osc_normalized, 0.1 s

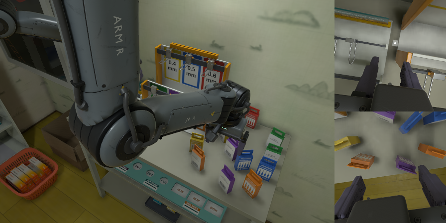R 374 -226 192, 13 4 -99, 26 -97 0, 94. L 411 281 213, 36 10 -93, 24 -97 -1, 40. Base. Camera -98 -459 753, 52 55 -65, 72 -69 -1

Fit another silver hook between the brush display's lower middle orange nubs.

[0.000, 0.000, 0.000, 0.000, 0.000, 0.000, -1.00, -0.005, 0.132, -0.106, 0.004, -0.011, 0.000, 0.15, 0.000, 0.000, 0.000]
